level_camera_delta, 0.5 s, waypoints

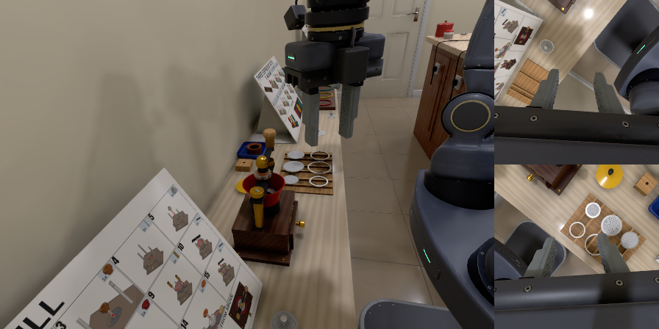R 184 183 703, -34 92 -20, -49 1 87, 52. L 100 164 359, 0 100 0, 95 0 31, 44. Base. Camera 1285, -5 50 87, 100 9 0

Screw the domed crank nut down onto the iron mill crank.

R500500499500500500500 L501500499500500500500 B500500500
